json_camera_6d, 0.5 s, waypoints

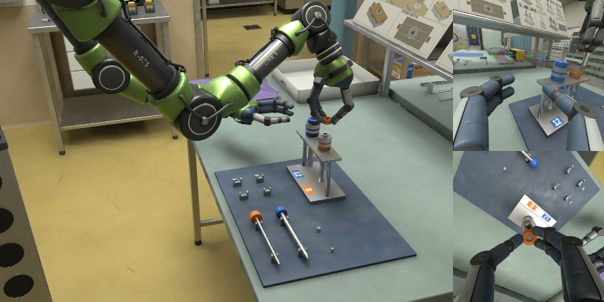R 248 -84 1140, 0 85 52, -85 -28 45, 14, tips 0 -16 144, 12 14 146, -12 16 146. L 171 -104 1332, 96 11 -25, -27 49 -83, 45, tips 0 31 145, 12 -30 146, -12 -30 146. Base. Camera 735, -2 -87 -50
{"right": {"position": [0.248, -0.084, 1.140], "rotation": [-0.535, 0.442, -0.721, -0.845, -0.283, 0.454], "gripper": 0.014, "thumb": [0.000, -0.016, 0.144], "index": [0.012, 0.014, 0.146], "middle": [-0.012, 0.016, 0.146]}, "left": {"position": [0.171, -0.104, 1.332], "rotation": [-0.028, -0.866, -0.500, -0.270, 0.488, -0.830], "gripper": 0.045, "thumb": [0.000, 0.031, 0.145], "index": [0.012, -0.030, 0.146], "middle": [-0.012, -0.030, 0.146]}, "base": [0.000, 0.000, 0.000]}

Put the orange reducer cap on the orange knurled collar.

{"right": {"position": [0.248, -0.067, 1.151], "rotation": [-0.534, 0.445, -0.719, -0.846, -0.285, 0.451], "gripper": 0.000, "thumb": [0.000, -0.001, 0.138], "index": [0.012, 0.002, 0.142], "middle": [-0.012, 0.002, 0.141]}, "left": {"position": [0.171, -0.104, 1.330], "rotation": [-0.028, -0.866, -0.500, -0.270, 0.488, -0.830], "gripper": 0.045, "thumb": [0.000, 0.031, 0.145], "index": [0.012, -0.031, 0.147], "middle": [-0.012, -0.031, 0.147]}, "base": [0.000, 0.000, 0.000]}
